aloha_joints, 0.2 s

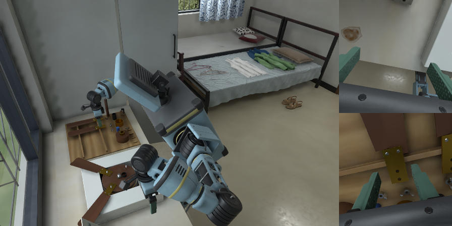R joints 103 85 -85 112 85 -82 -153, 406 -467 66, 0 0 -100, 1 -100 0, 51. L joints 146 83 -83 124 -66 116 -133, 334 400 305, -1 0 -100, 0 -100 0, 110. Torso joints 393. Base. Camera 479 947 1089, -32 -75 -58, -92 39 0
[2.540, 1.446, -1.455, 2.160, -1.155, 2.020, -2.327, 1.00, 1.795, 1.484, -1.476, 1.959, 1.487, -1.426, -2.674, 0.46, 0.393, 0.000, 0.000, 0.000]

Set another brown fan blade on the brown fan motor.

[2.540, 1.446, -1.455, 2.160, -1.155, 2.020, -2.327, 1.00, 1.787, 1.478, -1.480, 1.950, 1.485, -1.419, -2.677, 0.46, 0.393, 0.000, 0.000, 0.000]
